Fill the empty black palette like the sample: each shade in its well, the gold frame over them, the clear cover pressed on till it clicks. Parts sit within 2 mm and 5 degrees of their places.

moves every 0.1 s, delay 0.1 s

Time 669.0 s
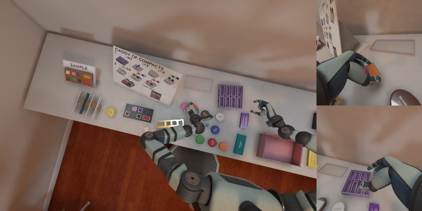C583 R630750280439575525538500592028t513511604i513568605m505536563r492534555e686668207 L554798284537587533567500426027t513489604i513434605m506464554r491465549e485740234

L449498482499490500500r500499499
L449498482500490501500m500499499r500499499
L449497483500490501500
L449498482499490500500t501483498i502518497
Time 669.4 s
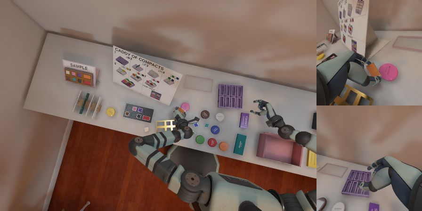C583 R630750280439575525538500592028t513511604i513568605m505536563r492534555e686668207 L531797277531587538577500436028t513489604i512434605m506463553r491464547e473728228

L449498481499491500500t501480497i502520496
L448497481500491501500t502477496i503523495
L449497482500490501500t502474494i503525493
L449498483500490501500t502471493i504528492
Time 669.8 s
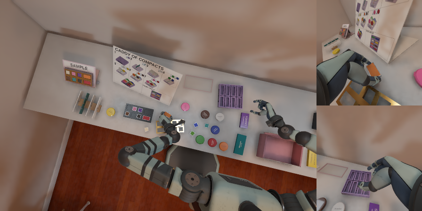C583 R629750280439575525538500592028t513511604i513568605m505536563r492534555e686668207 L506796269524588541586500450028t513489605i512434605m506462553r491464547e461713215

L450498485499490501500t502470492i504529491
L451497488497489501500
L453497492496489501500t502471493i503528492
L466499499495491502500t502470492i503529491
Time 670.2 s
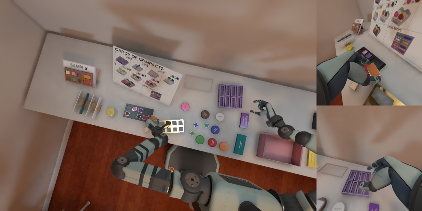C583 R629750280439575525538500592028t513511604i513568605m505536563r492534555e686668208 L487795265517589542593500462027t513488605i513434605m506462553r491464547e458704208

L483500507495493502500
L491498512494494502500
L493498513494495503500
L495501516493495503500
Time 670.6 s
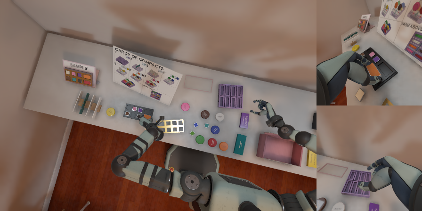C583 R629750280439575525538500592028t513511604i513568605m505536563r492534555e686668208 L478795268511593536596499472027t513489605i511435605m506462553r491464547e459704210

L501509522491495503500t502472493i505527493r500499500
L505514522492495503500
L505514513495497502500t502470492i505529492
L502511503t501476495i502524494
